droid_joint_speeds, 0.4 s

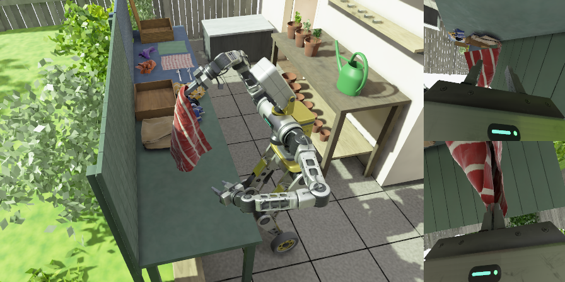R joints 152 5 -111 60 -75 78 53, 527 -31 1378, 82 -3 -57, 5 100 1, 2. L joints 96 77 -101 95 159 -54 99, 479 253 1025, 30 -89 -35, 95 32 0, 50. Torso joints 364. Base. Camera 769 1112 2112, -22 -71 -66, -95 32 -3

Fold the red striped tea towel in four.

[-0.04, -0.35, -0.14, -0.41, -0.05, 0.28, 0.20, 1.00, 0.00, 0.00, 0.00, 0.00, 0.00, 0.00, 0.00, 0.54, 0.000, 0.000, 0.000, 0.000]
